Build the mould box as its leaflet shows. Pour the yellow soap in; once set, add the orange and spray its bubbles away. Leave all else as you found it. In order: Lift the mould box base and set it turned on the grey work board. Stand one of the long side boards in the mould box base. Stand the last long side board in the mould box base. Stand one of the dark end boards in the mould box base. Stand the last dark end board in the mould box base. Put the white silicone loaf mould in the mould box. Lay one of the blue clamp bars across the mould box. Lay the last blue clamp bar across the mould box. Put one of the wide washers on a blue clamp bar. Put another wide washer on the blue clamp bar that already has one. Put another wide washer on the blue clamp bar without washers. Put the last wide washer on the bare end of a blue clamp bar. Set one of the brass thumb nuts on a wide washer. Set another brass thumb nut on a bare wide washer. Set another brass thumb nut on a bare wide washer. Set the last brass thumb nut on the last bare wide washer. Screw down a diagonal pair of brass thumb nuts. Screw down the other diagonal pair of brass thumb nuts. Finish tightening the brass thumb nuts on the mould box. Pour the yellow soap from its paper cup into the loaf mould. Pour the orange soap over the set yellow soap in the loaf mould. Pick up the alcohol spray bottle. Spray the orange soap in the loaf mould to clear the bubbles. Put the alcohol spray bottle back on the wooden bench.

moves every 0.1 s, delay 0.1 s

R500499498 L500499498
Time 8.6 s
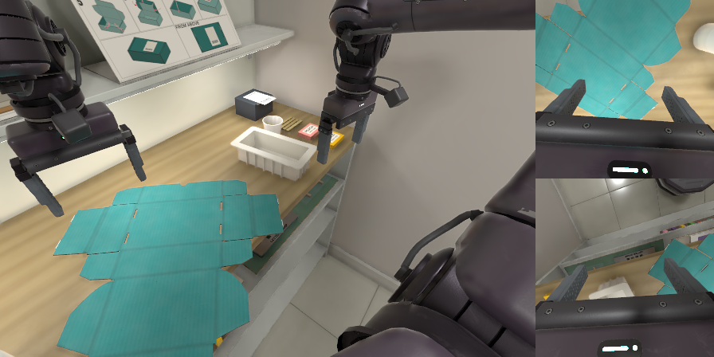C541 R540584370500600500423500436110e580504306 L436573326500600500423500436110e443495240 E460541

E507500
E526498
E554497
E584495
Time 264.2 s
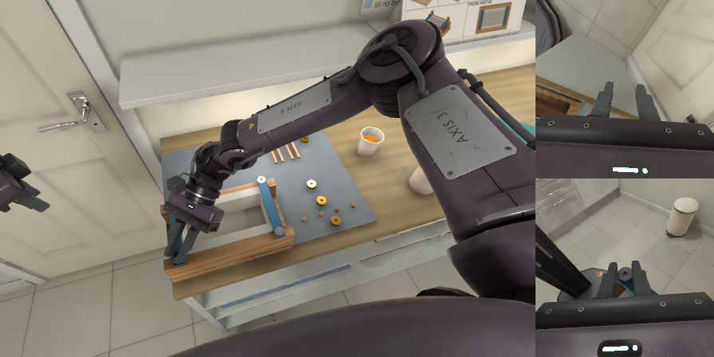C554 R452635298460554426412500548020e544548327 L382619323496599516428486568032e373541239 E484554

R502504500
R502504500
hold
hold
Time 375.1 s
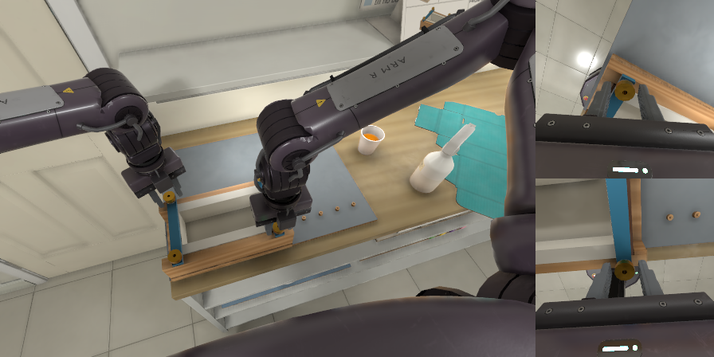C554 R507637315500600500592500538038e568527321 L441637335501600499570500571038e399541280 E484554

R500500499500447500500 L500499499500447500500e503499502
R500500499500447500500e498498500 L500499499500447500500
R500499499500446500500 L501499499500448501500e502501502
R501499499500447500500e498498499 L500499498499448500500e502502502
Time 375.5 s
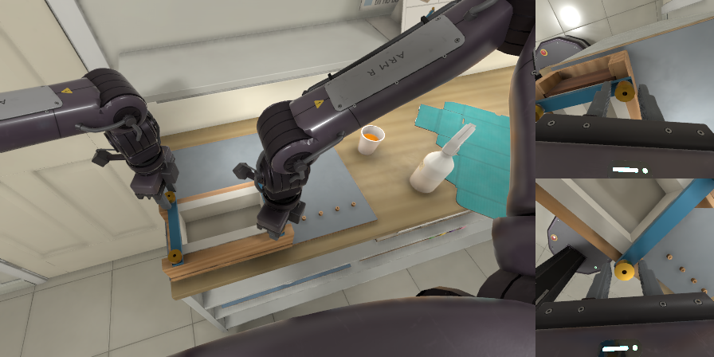C554 R507637315500600501536499593038e567524321 L441637335501600500497500600038e399541280 E484554

R501499499500447500500e502504501 L501499499500447500500e503499502
R500499499500447500500 L500500499500447500500
R500499499500447500500e498499500 L500499499500448500500e502501502
R500500499500446500500e501504501 L500499498500448500500e503499502
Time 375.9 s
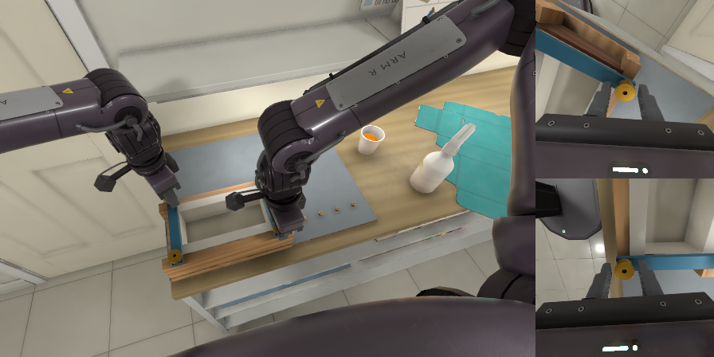C554 R507637315500600500457500590038e566523320 L441637335500600500426500568038e399542280 E484554

R501500498500446500500 L501499498500447500500e503499502
R501499499500447500500 L500499499500447500500e501501501
R500499499500447500500 L500499499500448500500
R499499499500450500500 L500499498500451500500
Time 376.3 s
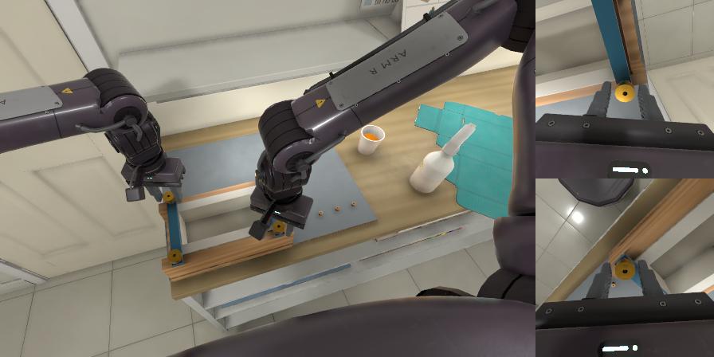C554 R507637315500600500405500530038e566522320 L441637335500600500400500494038e399541280 E484554

R500499499500469500500 L500500499500470500500e500505501
L500499499500490500500
L501499499
R501500499500500500462 L501499499500500500462
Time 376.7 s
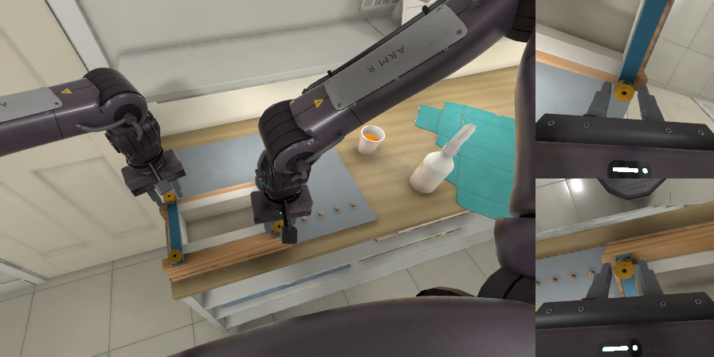C554 R507637315500600500402499482038e565519319 L441637335500600500414500449038e399544280 E484554

hold
hold
hold
hold
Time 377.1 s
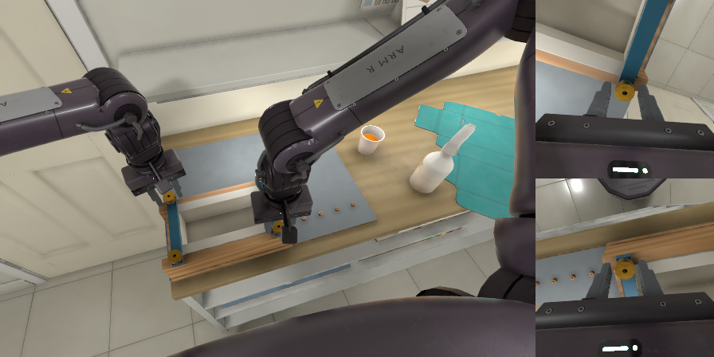C554 R507637315500600500402499482031e564519319 L441637335500600500414500449035e399544280 E484554

hold
hold
hold
R501499499500523500500e499502500 L500500498500522500500
R500500499500546499500 L500500498500545500500
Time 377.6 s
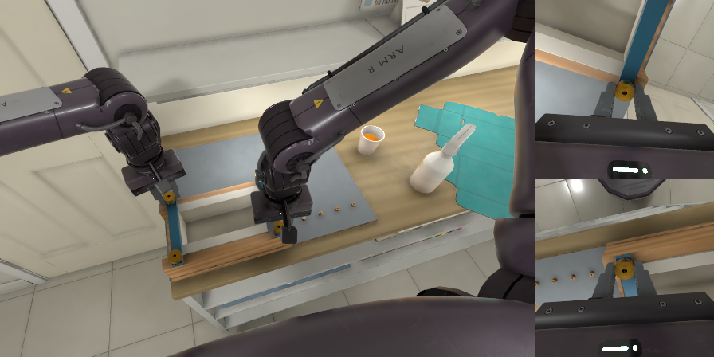C554 R507637315499600500401499487027e564519319 L441637335500600500412500453026e399544280 E484554

R500500499500553499500 L500500498500552500500
R500500499500553500500 L500500499500553500500e507488503
R500500499500553499500 L501500499500553500500
R500500499500553499500 L501500499500552500500
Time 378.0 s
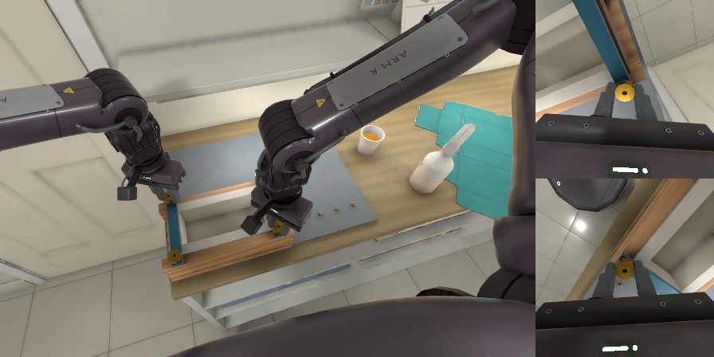C554 R507637315499600500422500562027e567523320 L441637335500600500405500530026e400539280 E484554

R500500499500554500500 L501500498500553500500e507488502
R500500499499554500500 L501500498500553500500
R500500499499553500500e503509502 L501500498500553500500
R500500499499553500500 L501500498500553500500
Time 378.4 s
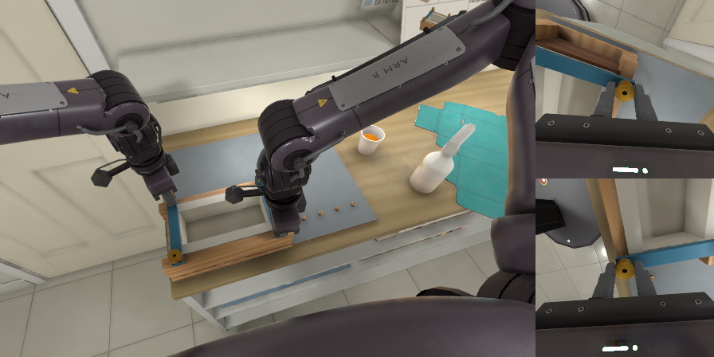C554 R507637315500600500492500600027e570528322 L441637335500600500455500590026e403534281 E484554

R500500499499554500500 L501500498500553500500e505496502
R500500499499554500500 L501500498500552500500e502501502
R500500500499554500500 L501500498500552500500
R500500500500554501500 L501500498500553500500e501503502
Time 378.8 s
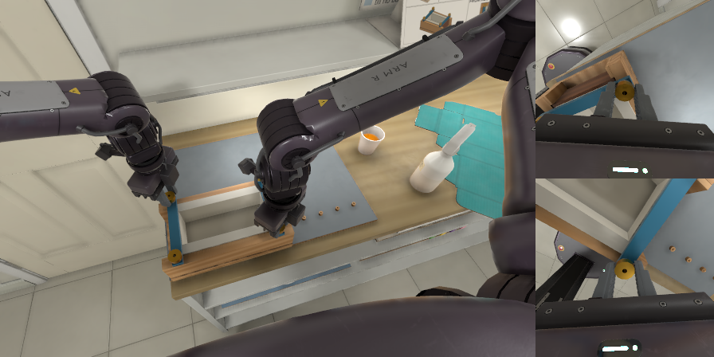C554 R507637315500600500567500574027e571532322 L441637335500600500533500594026e404531281 E484554

R500500500500554501500 L501500498500553500500
R500500500500553501500 L501500498500552500500e501504502
R500500500500553501500 L501500498500553500500
R500500500500554501500e503507501 L500500498499553500500e503502502
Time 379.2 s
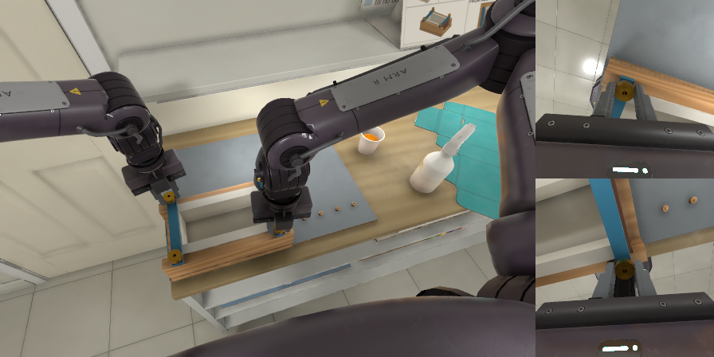C554 R507637315500600500600500502027e573537323 L441637335500600500591500541026e404531281 E484554

R500500500500554501500 L500500498499553500500e500505502
R500500500500553500500 L500500498500552500500
R501500500500553500500 L500500498500552500500e502502502
R501500500500554500500e501502500 L500500498500553500500e501504502
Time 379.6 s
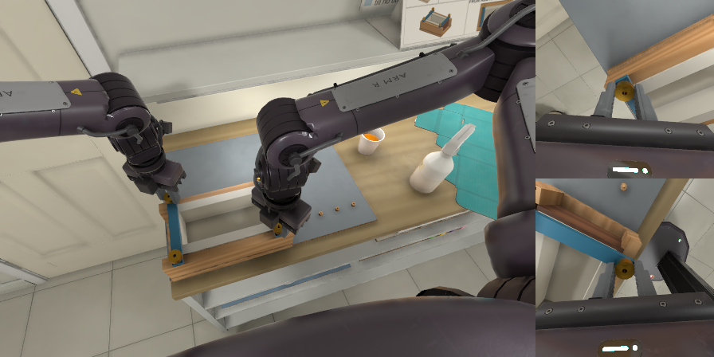C554 R506637315500600500570500428027e574540323 L441637335500600500593500462026e405530281 E484554

R501500500500554500500e499496500 L500500498500553500500e502503502
R501500500500554500500 L500500498500553500500e501504502
R501500500500554500500 L500500498500552500500
R501500499500553500500e499498500 L500500498500552500500e502501502
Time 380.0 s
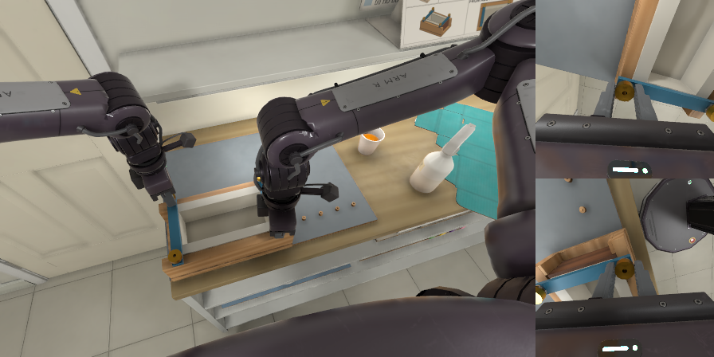C554 R506637315500600500495500400027e574541323 L441637335500600500537500407026e404531281 E484554

R501500499500553500500e497494500 L500500498500553500500e502502502
R501500499500554500500 L500500498500553500500
R501500499500554500500 L500500498500553500500
R501500499500549500511e499507500 L500500498500549500512
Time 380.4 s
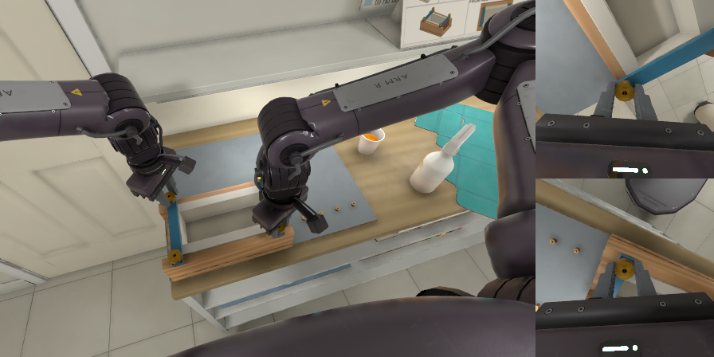C554 R507637315500600500423500436027e575541323 L441637335500600500458500409026e405529281 E484554

R501500499500531500500 L500500498500530500500
L500500498500510500500
hold
hold
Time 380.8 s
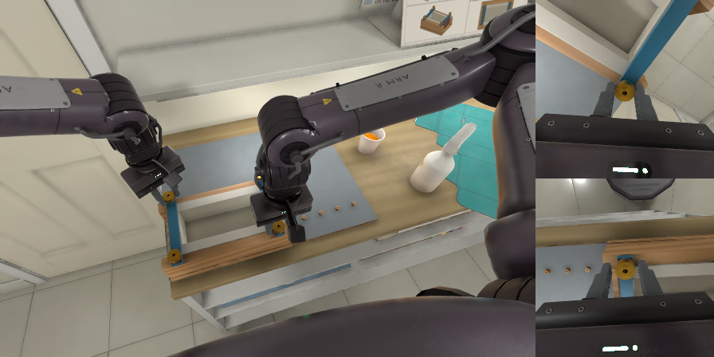C554 R507637315500600500405500469038e575542323 L441637335500600500428500431035e407525281 E484554

hold
R500499499500500500500 L500499500500500500500
hold
hold
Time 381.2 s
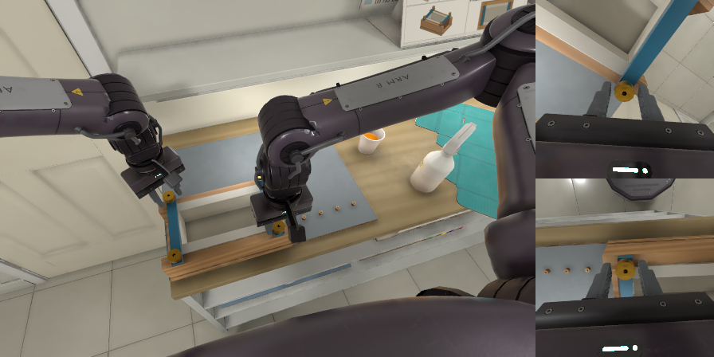C554 R507637315500600500405500468038e575542323 L441637335500600500428500431038e408525281 E484554

hold
R500500498500477500500 L500499498500477500500
R500499498500454500500 L500499498500455500500
R499499499500447500500e494490500 L500500499500448500500
R499499499500447500500 L500499499500447500500
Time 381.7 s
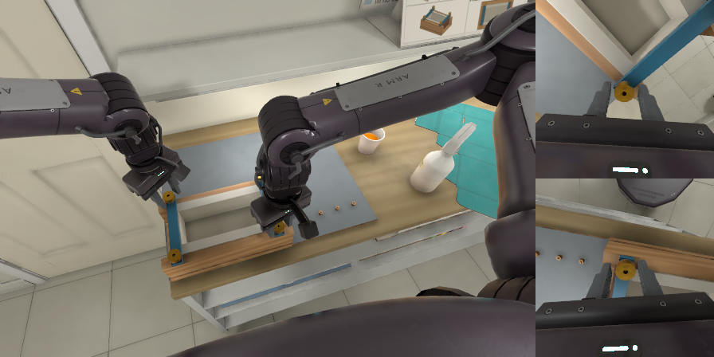C554 R507637315500600500421500438038e575541323 L441637335500600500455500411038e405528281 E484554

R500499499501447500500 L500499499500447500500
R501500498501446500500 L500499499500448501500
R500499499500446500500e496491500 L501499498500448501500
R500499499500447500500 L500500499500447500500
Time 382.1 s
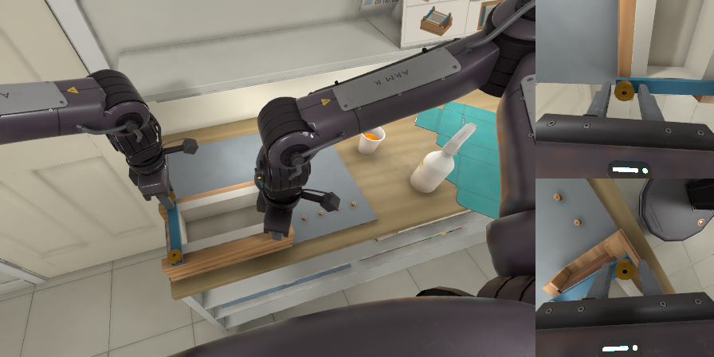C554 R507637315500600500491500400038e574538323 L441637335500600499533499406038e402534281 E484554

R500500499500447500500e497490500 L499500499500447500500
R500500499500446500500 L500500498500447500500
R500499499500446500500 L500499499501447501500
R501499499500447500500e495490498 L500499499500447500500e501502501
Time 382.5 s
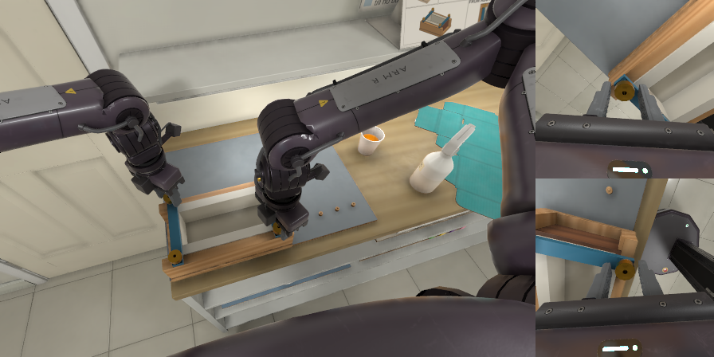C554 R507638315500600500567500425038e572534323 L441638335500600499591500459038e400541280 E484554

R500499499500447501500 L501499499500448500500
R500499498501446501500 L501499499500448500500e503498502
R501499498501446500500 L500499498500447500500
R501499499500447500500e493489498 L500498499500447501500e502501502
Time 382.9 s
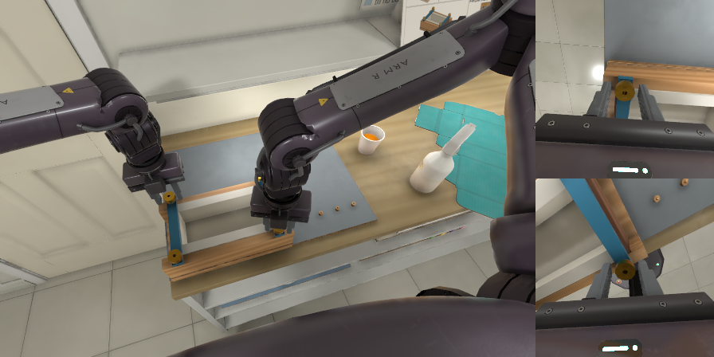C554 R507637315499600500600501498038e570530322 L441637335501600499593500538038e399541280 E484554

R500500499500447500500 L500500499500447501500e504500503
R499499499500446500500 L501499499500447500500e503499502
R500499499500446500500 L500499498500447500500e501502501
R501499499500447500500e498497499 L500499499500447500500e500503502
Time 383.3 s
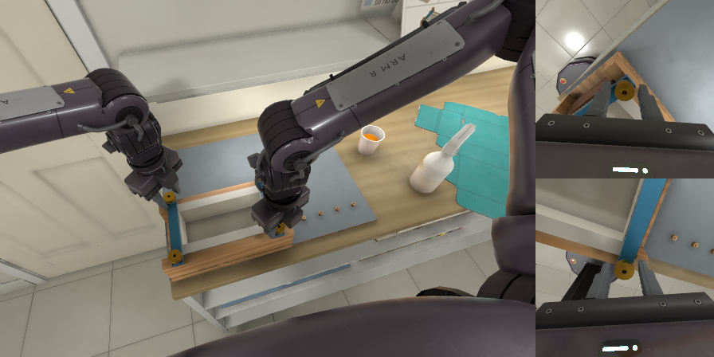C554 R507637315500600500570500572038e567525321 L441637335500600499537500593038e399541280 E484554

R500499499500447501500e501502501 L500500499500447500500e503500501
R500500499500446501500 L500499499500448500500e501501501
R500500499501446500500e500502501 L501499499500448500500e502500502
R501499499501447500500 L500499498500447500500e501501501
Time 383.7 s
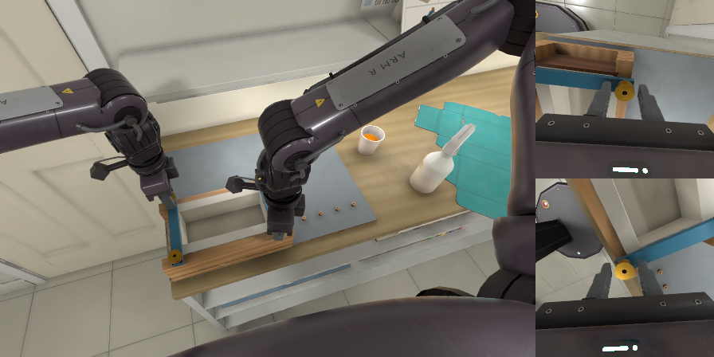C554 R506637315499600499495501600038e566523320 L441637335500600500458500591038e399541280 E484554

R501499499500447500500e499499500 L500499499500447500500e503499502
R500499499500446500500e500504501 L500500498500447500500
R500500499500446500500 L500499499500447500500e504501503
R500499499500447500500 L500499499500447500500
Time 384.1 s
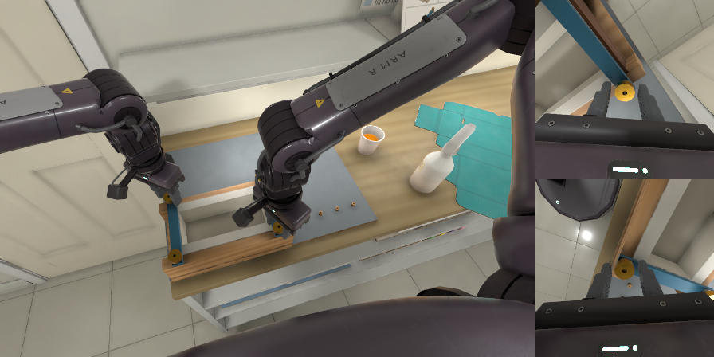C554 R507637315500600500424500565038e567524320 L441637335500600500405500533038e399542280 E484554

R500499499500447500500 L500498499500447500500e501507502
R500499499500450500500e489486495 L500500498500451500500
R501499499500469500500 L500500499500470500500
L500499498500490500500
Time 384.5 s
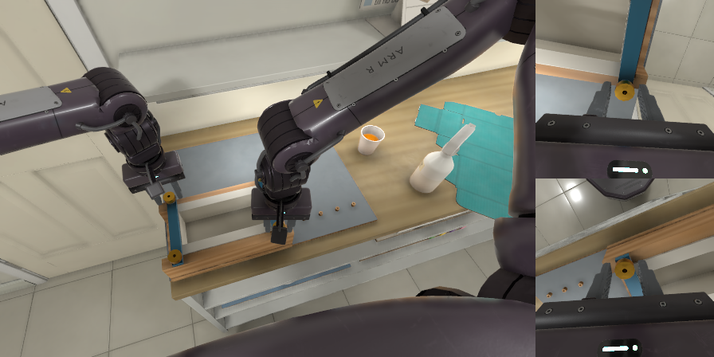C554 R507637315500600500400500491038e564519319 L441637335500600500410500456038e398543280 E484554

R501499499501499500500
R501500499501500500462 L501499499500500500462
R500500499500500500500
hold
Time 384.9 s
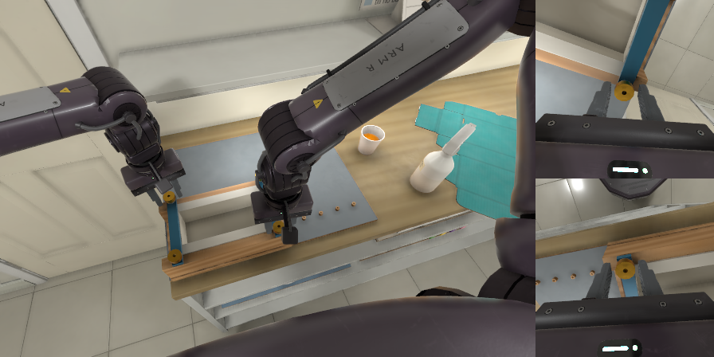C554 R507637315500600500402500482038e563518318 L441637335500600500415500448038e398544280 E484554

R500499499
hold
hold
hold
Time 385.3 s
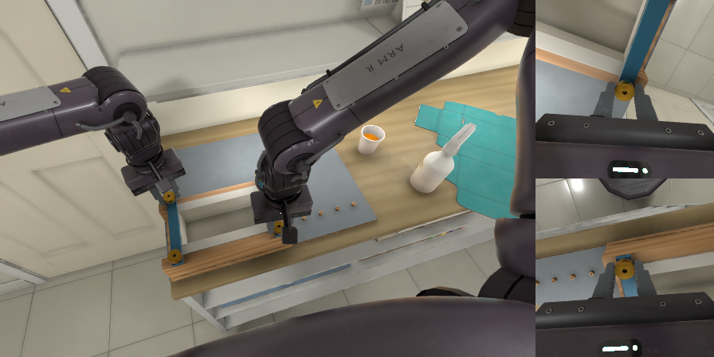C554 R507637315500600500402500482027e563518318 L441637335500600500415500448027e398544280 E484554

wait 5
R500499499500523500500e500503502 L500500498500523500500
R500499499500545500500 L500500498500545500500
R500499499500553500500 L500500498500552500500
R500499499500553500500 L500500498500553500500e507488503
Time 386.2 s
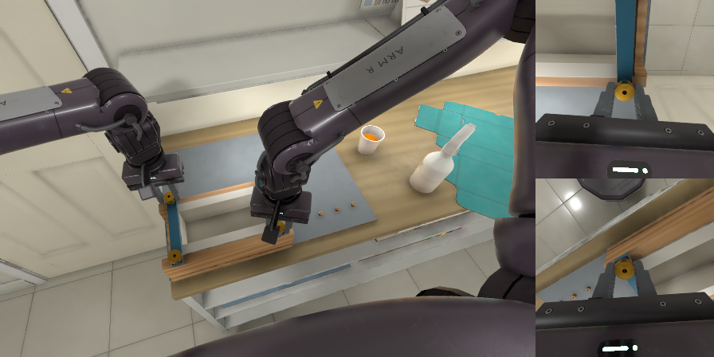C554 R507637315500600500403500525027e564520319 L441637335500600500401500489027e399542280 E484554

R500499499500553500500 L500500498500553500500
R500499499500553500500 L500500498500553500500
R500499499500554500500e504509503 L500500498500553500500e507489502
R500499499499554500500 L500500498500553500500
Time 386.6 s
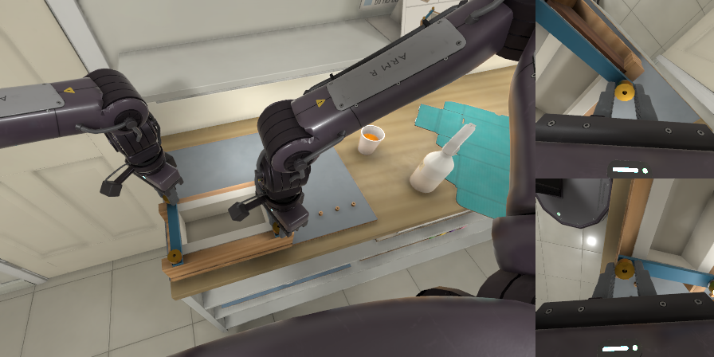C554 R507637315500600500452500588027e568525321 L441637335500600500423500564027e401537280 E484554

R500499499499554500500 L500500498500553500500
R500499499499553500500 L500500498500553500500e508488502
R500499499499553500500 L500500498500553500500e506493502
R500499499499554500500 L500500497500552500500e503499502
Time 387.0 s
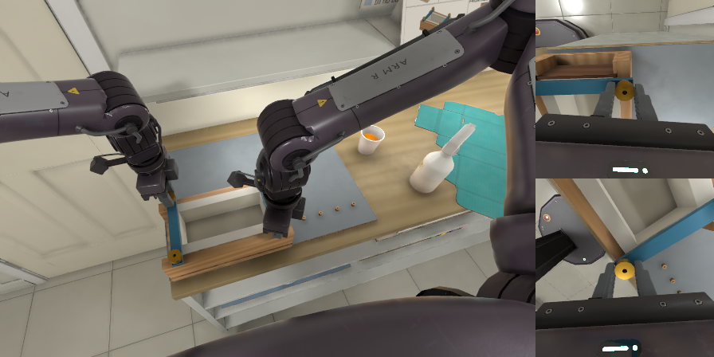C554 R507637315500600500531500595027e570530322 L441637335500600500494500600027e403532281 E484554

R500499499499554500500 L500500497500552500500e501501501
R500499499500553500500 L500500497500553500500
R500499500500553501500e504509501 L500500497500553500500e502501502
R500499500500554501500 L500500497500553500500e500505502
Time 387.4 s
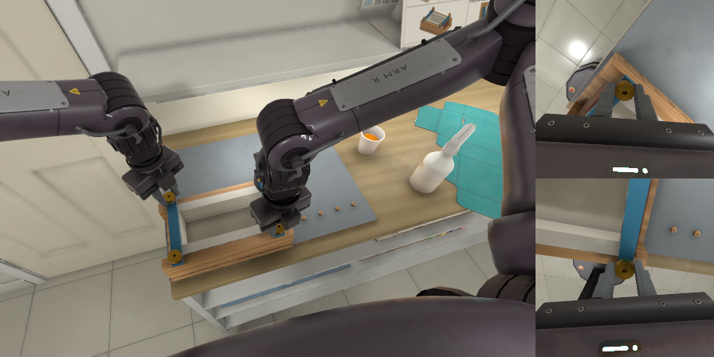C554 R507637315500600500591500542027e572534322 L441637335500600500568500574027e404530280 E484554

R500499500500554501500 L500500497500553500500e501504502
R500499500500553501500 L500500497500553500500e501504502
R500500500500553501500 L500500497500553500500e502502502
R500500500500554501500 L500500497500553500500e502502502
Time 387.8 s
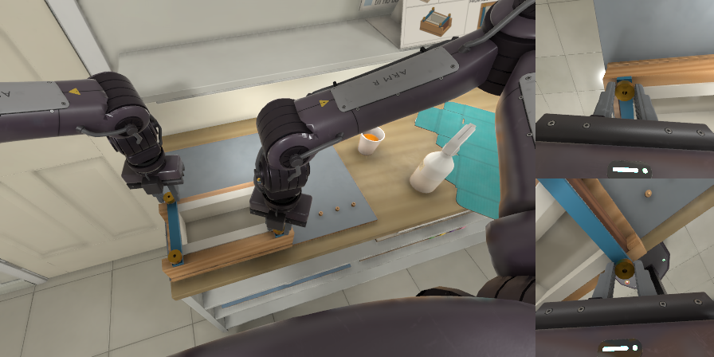C554 R507637315500600500593500463027e573538323 L441637335500600500600500502027e404531281 E484554

R500500500500554501500 L500500497500553500500
R500500500500554501500 L500500497500552500500e502502502
R501500500500553500500e500500500 L500500497500552500500e500505502
R501500500500553500500e498494500 L500500497500553500500e502502502
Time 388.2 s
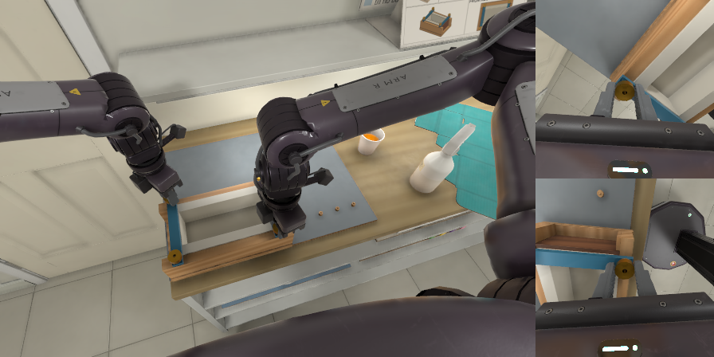C554 R506637315500600500536500407027e574542323 L441637335500600500571500429027e404530281 E484554

R501500499500554500500 L500500497500553500500e501504502
R501500499500554500500 L500500497500553500500e502503502
R501500499500553500500e499501500 L500500497500553500500e502502502
R501500499500553500500e498496500 L500500498500553500500
